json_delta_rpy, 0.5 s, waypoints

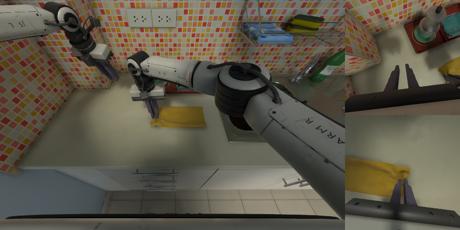R 523 83 14, 0 -8 -100, 2 100 -8, 9. L 654 278 135, 33 -9 -94, -25 -97 1, 22. Base. Head 0 50. Camera 146 0 470, 64 0 -77, 0 -100 0

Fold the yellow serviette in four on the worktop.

{"right": {"position": {"x": -0.1, "y": -3.1, "z": -3.0}, "rotation": {"roll": -0.6, "pitch": 0.3, "yaw": 0.0}, "grip": 0.03}, "left": {"position": {"x": 0.3, "y": -0.1, "z": -0.3}}, "base": {"forward": 0.0, "left": -0.1, "turn_left": 0.0}}
